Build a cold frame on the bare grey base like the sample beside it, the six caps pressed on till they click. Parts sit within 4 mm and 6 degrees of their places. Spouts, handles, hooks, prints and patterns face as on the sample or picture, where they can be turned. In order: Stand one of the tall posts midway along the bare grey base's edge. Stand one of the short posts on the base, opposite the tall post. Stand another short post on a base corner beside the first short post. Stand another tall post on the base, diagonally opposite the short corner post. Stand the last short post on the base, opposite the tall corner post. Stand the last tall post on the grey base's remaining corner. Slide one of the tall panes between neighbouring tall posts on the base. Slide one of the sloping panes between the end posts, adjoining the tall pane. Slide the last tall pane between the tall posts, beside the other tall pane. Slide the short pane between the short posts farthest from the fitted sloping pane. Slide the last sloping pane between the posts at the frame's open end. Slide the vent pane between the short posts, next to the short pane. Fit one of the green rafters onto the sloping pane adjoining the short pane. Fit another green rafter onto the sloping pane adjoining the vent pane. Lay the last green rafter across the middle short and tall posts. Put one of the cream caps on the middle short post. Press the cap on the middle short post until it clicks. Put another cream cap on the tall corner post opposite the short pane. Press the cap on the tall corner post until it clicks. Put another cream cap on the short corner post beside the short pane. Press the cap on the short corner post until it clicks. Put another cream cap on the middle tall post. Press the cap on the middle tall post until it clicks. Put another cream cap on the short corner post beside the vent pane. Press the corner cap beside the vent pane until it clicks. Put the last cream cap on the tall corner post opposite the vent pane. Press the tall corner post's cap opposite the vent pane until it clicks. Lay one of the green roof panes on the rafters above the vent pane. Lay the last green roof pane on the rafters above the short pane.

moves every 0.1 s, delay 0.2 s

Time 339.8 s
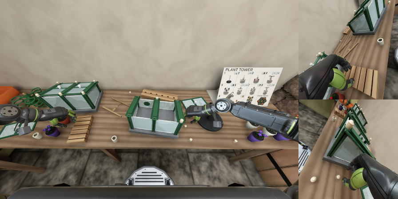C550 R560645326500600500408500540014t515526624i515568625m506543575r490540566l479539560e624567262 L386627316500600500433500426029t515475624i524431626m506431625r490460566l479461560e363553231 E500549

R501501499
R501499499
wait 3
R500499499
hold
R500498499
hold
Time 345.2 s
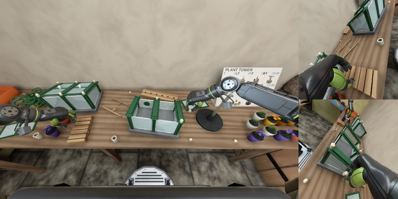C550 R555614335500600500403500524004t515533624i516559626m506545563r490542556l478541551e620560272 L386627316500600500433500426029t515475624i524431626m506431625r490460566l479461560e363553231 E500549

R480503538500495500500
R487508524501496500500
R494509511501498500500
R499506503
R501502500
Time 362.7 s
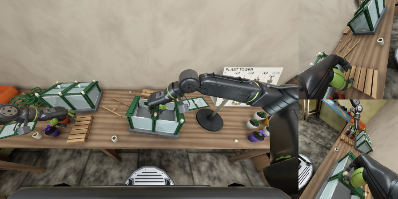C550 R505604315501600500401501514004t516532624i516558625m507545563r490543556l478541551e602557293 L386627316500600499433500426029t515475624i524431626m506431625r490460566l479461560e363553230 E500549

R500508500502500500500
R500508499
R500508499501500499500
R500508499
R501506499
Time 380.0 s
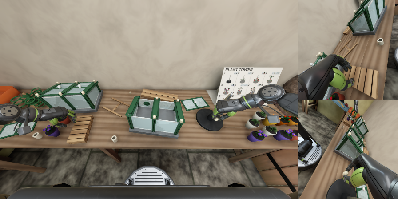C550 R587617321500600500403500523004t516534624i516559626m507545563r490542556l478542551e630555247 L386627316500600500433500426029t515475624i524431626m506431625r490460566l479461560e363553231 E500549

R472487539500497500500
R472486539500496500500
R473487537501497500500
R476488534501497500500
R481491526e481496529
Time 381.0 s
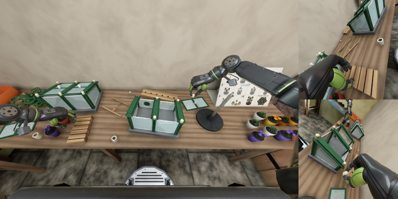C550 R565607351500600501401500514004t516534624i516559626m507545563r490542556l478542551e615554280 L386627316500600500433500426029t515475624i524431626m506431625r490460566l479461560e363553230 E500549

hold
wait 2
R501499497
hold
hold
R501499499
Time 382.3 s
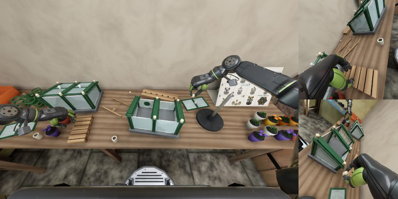C550 R565608351499600501401499514003t516534624i516559626m507545563r490543555l478542551e613554280 L385626316499600500433499426029t515475624i524431626m506431625r490460566l479461560e361553231 E500549

B505538500
B506545500
B507550500
B507554500
B508557500
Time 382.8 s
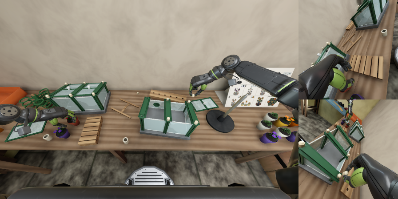C550 R565608351500600501401500513003t516534624i516559626m507545563r490543555l478542551e614554281 L386627316500600499433499426029t515475624i524431626m506431625r490460566l479461560e362553230 E500549

B508559500
B508560501
B508559501
B508557500
R501499499 B507554500
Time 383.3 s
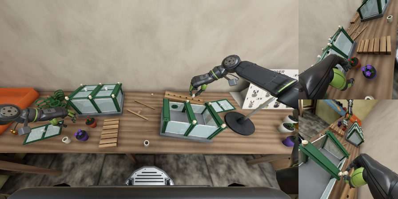C550 R565607351500600501401500513003t516534624i516559626m507545563r490543555l478542551e615554280 L386627316500600500433500426029t515475624i524431626m506431625r490460566l479461560e363553230 E500549

B507549500
B506543500
B505537500
B504530500
B503522500
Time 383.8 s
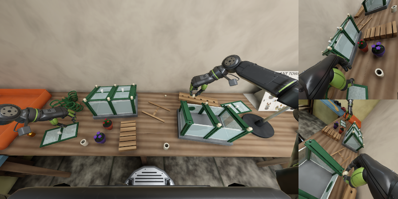C550 R566607351500600501401500513003t516534624i516559626m507545563r490543555l478542551e616554280 L387627316500600499433500426029t515475624i524431626m506431625r490460566l479461560e364553230 E500549

B502513500
hold
hold
hold
hold
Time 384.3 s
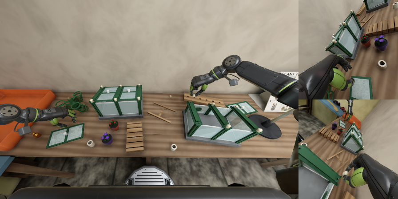C550 R566607351500600501401500513003t516534624i516559626m507545563r490543555l478542551e615554280 L387627316500600500433500426029t515475624i524431626m506431625r490460566l479461560e363553230 E500549

hold
hold
hold
hold
hold
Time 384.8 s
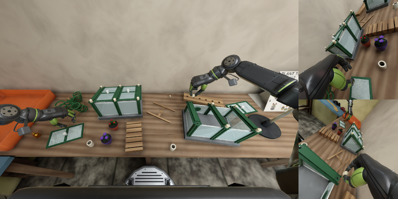C550 R565607351500600501401500513003t516534624i516559626m507545563r490543555l478542551e615554280 L386627316500600499433500426029t515475624i524431626m506431625r490460566l479461560e363553230 E500549

hold
hold
hold
R501502499
R501507500
R502513500501500501500
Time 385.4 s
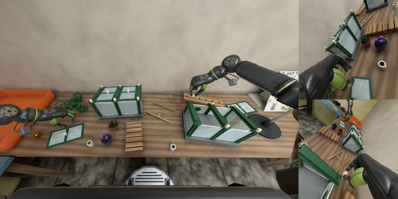C550 R565608351500600501401500513003t516534624i516559626m507545563r490543555l478542551e615554280 L386627316500600500433500426029t515475624i524431626m506431625r490460566l479461560e363553230 E500549

R502516500502500501500
R502513500502501501500
R501509499
hold
hold
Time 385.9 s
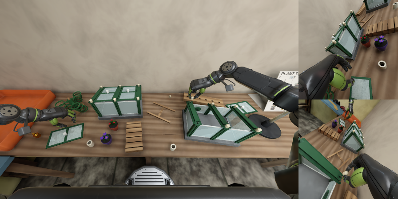C550 R566615352499600503401498514003t516534624i516559626m507545563r490543555l478542551e615558280 L386627316500600500433500426029t515475624i524431626m506431625r490460566l479461560e363553230 E500549

hold
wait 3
R501503499500500501500
R502507500
R502509501500500501500
R502509501500500501500
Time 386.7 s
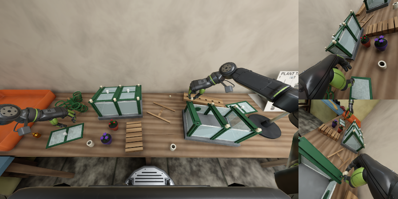C550 R566616352498600503401498514003t516534624i516559626m507545563r490543555l478542551e615559280 L386627316500600500433500426029t515475624i524431626m506431625r490460566l479461560e363553230 E500549

R501509500500500501500
R501508499t502511497
R501506499
R500505499
R500503499
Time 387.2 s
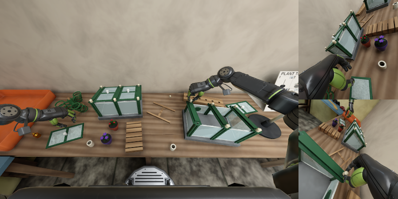C550 R566622352497600503401497514003t516534624i516559626m507545563r490543555l478542551e614561280 L386627316500600499433500426029t515475624i524431626m506431625r490460566l479461560e363553230 E500549

hold
hold
Rt501509498i501491497
Rt500503499i500497499
Rt500499500i500501500
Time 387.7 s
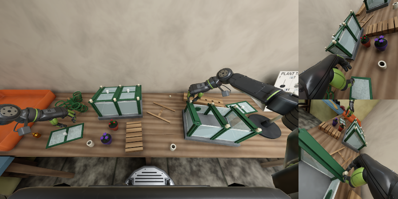C550 R566623352497600503401497514004t516533624i516559626m507545563r490543555l478542551e614562281 L386627316500600500433500426029t515475624i524431626m506431625r490460566l479461560e363553230 E500549

Rt500497500i500503500
Rt500495500i500505500
Rt499495500i499506500m500498503r500498504l500498503
Rt499497500i499504500m500499503r500499503l501497505
Rm500499507r500498507l500499503
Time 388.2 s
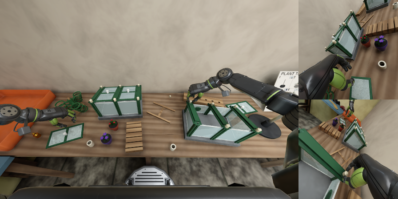C550 R566623352497600503401497514011t516529625i516565626m507545563r490543556l478542551e614562280 L386627316500600500433500426029t515475624i524431626m506431625r490460566l479461560e363553230 E500549

Rm500500504r500499504l501499505
Ri500499500
R501498499m500500502r500500502l501499504
R501496499r500500502l500500502
R500493499m500500502
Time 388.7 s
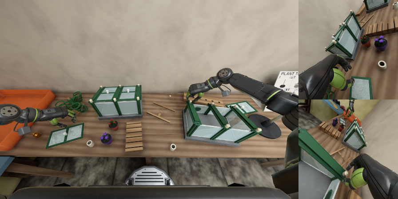C550 R566623352497600503401497514012t515527625i515566626m507544569r490541563l479539558e614562280 L386627316500600500433500426029t515475624i524431626m506431625r490460566l479461560e363553230 E500549

R500491499m499500502r500500502l500500501
R501492499m499500502
R501495499m500500502r500500502
Rm500500502
Rm500500502
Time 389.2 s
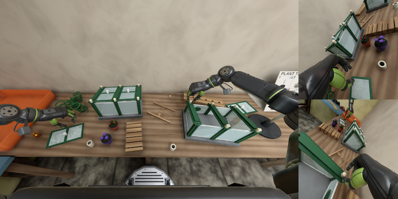C550 R566620352497600503401497514012t515527625i515566626m506543572r490541565l479539560e614560280 L386627316500600500433500426029t515475624i524431626m506431625r490460566l479461560e363553230 E500549

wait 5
Rt499506500i500494500
hold
Rt500505500i501493500
Rt500505500i501494500
Rt500505500
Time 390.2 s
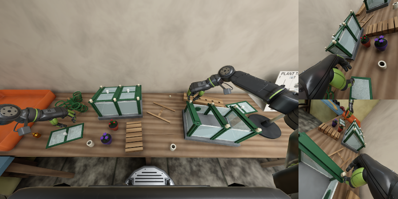C550 R566620352497600503401497514004t515533625i515560626m506543574r490541566l479539560e614560280 L386627316500600500433500426029t515475624i524431626m506431625r490460566l479461560e363553230 E500549

Rt500503499i500495499
Rt501510497i502489496m500500498r500500498l500500498
Rt500501500i500500499m500500501r499500500l501500500
Ri500503501m500500501
Ri499504501r500500501l500500501
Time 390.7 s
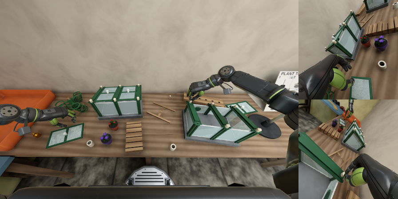C550 R566620352497600503401497514000t515539623i517552624m506543573r490540565l479539559e614560280 L386627316500600500433500426029t515475624i524431626m506431625r490460566l479461560e363553230 E500549

R500499499500500499500
R499500499498500498500
R499501499498500498500
R499502500e497495505
R500503499500500499500e498496504
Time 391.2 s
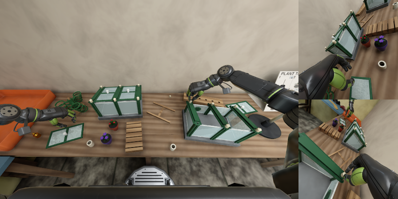C550 R566620352499600501401499514000t515538624i516556625m506543575r490540566l479539560e613560281 L386627316500600500433500426029t515475624i524431626m506431625r490460566l479461560e363553230 E500549

R501504498e499501502
R502507498e499506501
R502510498e499505501
R502513497499500500500
R503516497t501501500i500500501
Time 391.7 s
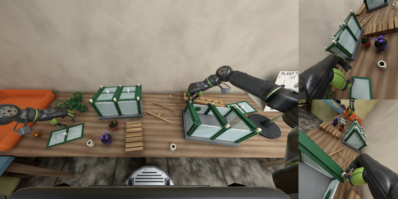C549 R566621353500600501401500514000t515537624i516556625m506543575r490540566l479539560e613560282 L386627316500600500433500426029t515475624i524431626m506431625r490460566l479461560e363553231 E500549

R504518497
R504521496
R504522496
hold
R504522497i500499499
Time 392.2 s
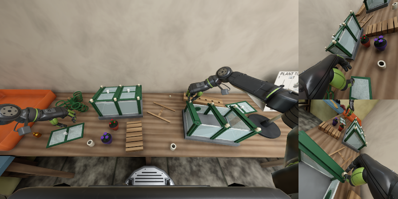C549 R566622354499600502401499514000t514537624i516557626m506543575r490540566l479539560e614560283 L386627317500600500433500426029t515475624i524431626m506431625r490460566l479461560e363553232 E500549

Ri500498499
Rt502501500
R503520497
R503517497t502502500i501495499m500500499
R502514497t502506498i502491497m500500497r500500498l500500498
R501511497r500500497l501500497
R501507498m500500497
R501503498i501493498m500500497r500500497l501500497
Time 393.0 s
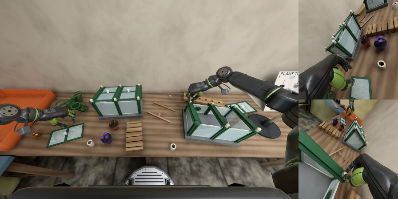C549 R566621353499600501401499514000t514537624i516556626m506543573r490540565l478539559e613560282 L386627316500600500433500426029t515475624i524431626m506431625r490460566l479461560e363553231 E500549

R501499498m500500497l500501498
R500495498r500501498
R500494498
Rt500505499
Rt500504499i500496498
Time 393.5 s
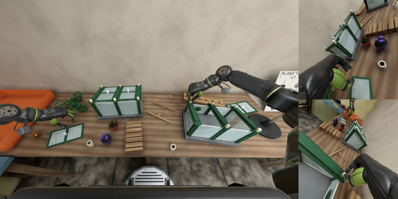C550 R566620352500600500401500514000t515540623i517552624m506543569r490541561l479540555e613559282 L386627316500600499433499426029t515475624i524431626m506431625r490460566l479461560e363553230 E500549

Rt500505499i500495498m500500499r500500499l500500499
Rt500497501i499504501m500500502r500500502l500500502
hold
hold
Rm500500502r500500502l500500502
Rm500500502
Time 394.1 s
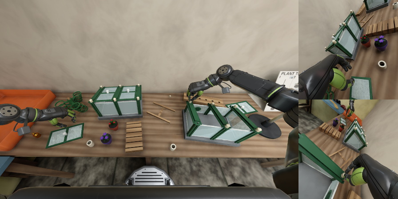C550 R566620352500600500401500514000t515538624i516555625m506543571r490541563l479540557e613559281 L386627316500600500433500426029t515475624i524431626m506431625r490460566l479461560e363553230 E500549

Rm500500502r500500502
Rm500500502l500500501
Rm500500502r500499501
R501497499500501500500t500488500i499512500r500499501l500499501
R501492500500502500500
R500488501500506500500l501499501
R498486503500511500500
R497488507500515500500
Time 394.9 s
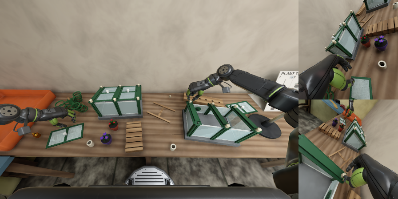C550 R566618352500600500401500517011t515528624i515566625m506543574r490540566l478539559e614558281 L386627316500600499433500426029t515475624i524431626m506431625r490460566l479461560e363553230 E500549

R495493511500518500500
R493499514500519500500e498495503
R491504517500518500500e495495506
R490508519500518500500e492497510
R490512521500519500500
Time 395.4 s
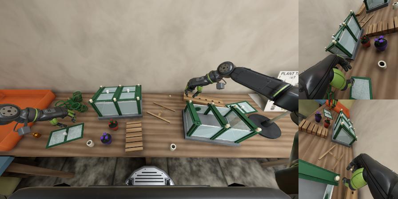C550 R563615358500600500411500546015t515526624i515568625m506543574r490540566l479539560e614556282 L386627316500600500433500426029t515475624i524431626m506431625r490460566l479461560e363553230 E500549

R490514522501519500500
R489517523501518500500
R488519523500518500500
R488520524500519500500
R488520524500519500500
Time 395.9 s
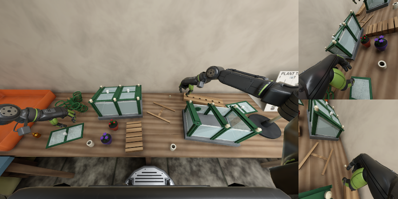C550 R557622371500600500432500574015t515526624i515568625m506543574r490540566l479539560e606556290 L386627316500600500433500426029t515475624i524431626m506431625r490460566l479461560e363553230 E500549

R489520523500519500500e474501519
R489519523500519500500
R489519523501519500500
R490521521500519500500
R491521521500519500500
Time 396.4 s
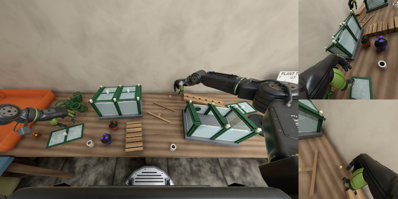C550 R550633385500600500463500593015t515526624i515568625m506543574r490540566l479539560e592559300 L386627316500600500433500426029t515475624i524431626m506431625r490460566l479461560e363553230 E500549

R492522519500518499500
R493522515500517499500
R495518510500514500500
R498512504500509500500
R501506501500505500500
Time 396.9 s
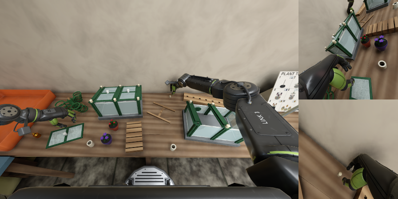C550 R545645395500600500495500600015t515526624i515568625m506543574r490540566l479539560e574567306 L386627316500600499433500426029t515475624i524431626m506431625r490460566l479461560e363553230 E500549

R501502499
R501500499
hold
hold
hold
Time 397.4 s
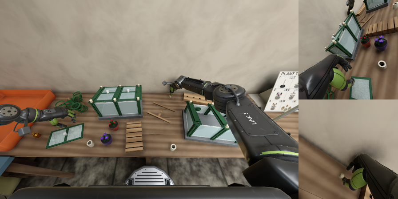C550 R545648397500600500502500600015t515526624i515568625m506543574r490540566l479539560e571569307 L386627316500600500433500426029t515475624i524431626m506431625r490460566l479461560e363553230 E500549

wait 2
R501505498501500500500
R502511499
R502515499
R501516499500501500500
R501513498
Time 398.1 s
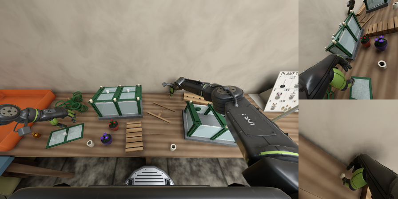C550 R545651397500600501501499600015t515526624i515568625m506543574r490540566l479539560e569572306 L386627316500600500433500426029t515475624i524431626m506431625r490460566l479461560e363553230 E500549

R501509498
hold
hold
hold
hold
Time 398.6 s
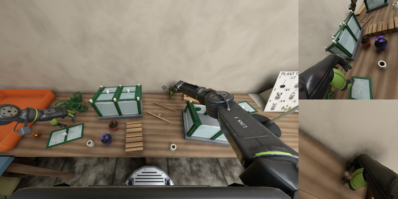C550 R545657397500600500502500600015t515526624i515568625m506543574r490540566l479539560e566576306 L386627316500600500433500426029t515475624i524431626m506431625r490460566l479461560e363553230 E500549

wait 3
Rt500504500i500495500
hold
Rt500504500i500495500
Rt500504500i500495500
Ri501495500
Rt500503500i501495500
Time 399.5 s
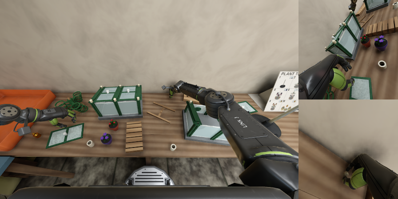C550 R545657397500600500502500600008t515530624i515563625m506543574r490540566l479539560e566576306 L386627316500600500433500426029t515475624i524431626m506431625r490460566l479461560e363553230 E500549

Rt500499500i500499500
Rt500504499i500495498m500500499r500500499l500500499
Rt501509498i501491497m500500497r500500497l500500497
Rt501512496i502490496
Rt501511497m500500497r500500497l501500497
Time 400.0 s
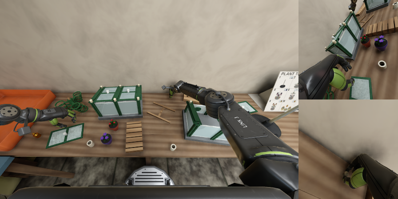C550 R545657397500600500502500600005t515531624i516559625m506544574r490540566l479539559e566576306 L386627316500600500433500426029t515475624i524431626m506431625r490460566l479461560e363553230 E500549

Rt501512497i502490497m500500497r500500497l501501497
Rt501511497m500500497
Ri501489497m500500497r500500497l500500498
Rm500500497r499500497l500500498
R501495499
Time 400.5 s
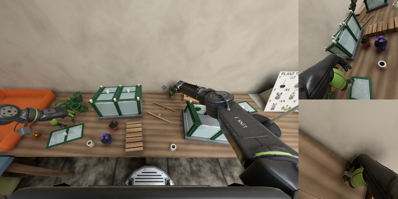C550 R545657397500600500502500600003t515533624i516559626m506544569r491540561l479540555e566576306 L386627316500600500433500426029t515475624i524431626m506431625r490460566l479461560e363553230 E500549

R501490499500499500500m500500497r500501498l500501498
R501483497500497500500t501507498i501492497m500500497r500501498e511484502
R501476494500492500500t501504499i501495498r500502499l500501499e520478501
R502469488500488500500m500501500l500501500e531473497
R505467479500485500500t501505499m500500501r500501501l500500501e540472492
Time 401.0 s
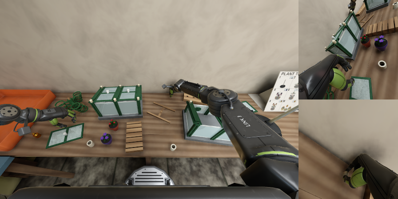C550 R545652396500600500498500600004t515532624i516559625m507544565r490541557l479540552e572569306 L386627316500600499433500426029t515475624i524431626m506431625r490460566l479461560e363553230 E500549

R506467471501483501500t501506498i501494498e545472486
R506469464501482501500t501507498i501493498e545475482
R507472460500482500500t501509498i501492498m500500499r499501499l500501499e542478478
R507474458500481500500i501491497m500501498e539481476
R508476457500481501500t501510497i501489496r500501498e535485474 Le499501501
